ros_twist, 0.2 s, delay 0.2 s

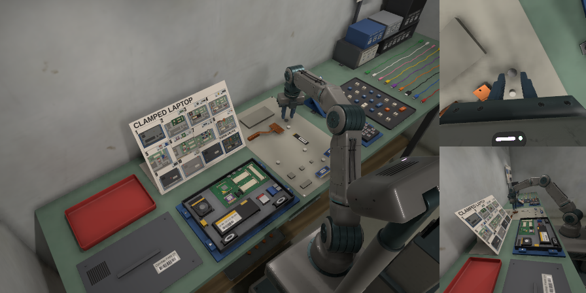R 604 -253 32, 0 0 -100, -45 -89 0, 29. Base. Camera -131 597 986, 58 -37 -73, -56 -83 -2

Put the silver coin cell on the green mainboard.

twist: {linear: {x: 0.002, y: -0.003, z: -0.024}, angular: {x: 0.00, y: 0.00, z: 0.00}}
gripper: {position: 0.029}
cmd_vel: {linear: {x: 0.000, y: 0.000}, angular: {z: 0.00}}
